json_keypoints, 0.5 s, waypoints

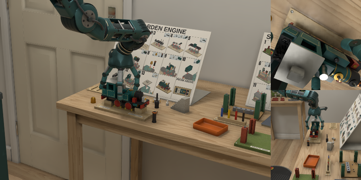R 508 50 877, 0 0 -100, 20 -98 0, 116, tips 0 -87 152, 49 29 155, -47 27 155. Base. Camera -600 -1058 1433, 69 64 -33, 69 -73 2
{"arm": {"points": [508.5, 49.6, 996.5, 494.6, 116.5, 876.6, 522.3, -16.7, 876.4], "thumb": [0.0, -87.1, 152.1], "index": [49.4, 28.5, 154.9], "middle": [-47.5, 27.4, 154.6]}, "base": [0.0, 0.0, 0.000]}

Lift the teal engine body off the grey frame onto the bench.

{"arm": {"points": [508.4, 49.6, 995.5, 495.7, 110.9, 875.6, 521.1, -11.0, 875.4], "thumb": [0.0, -71.1, 152.7], "index": [48.9, 28.2, 152.3], "middle": [-44.6, 25.9, 152.0]}, "base": [0.2, 0.0, 0.000]}
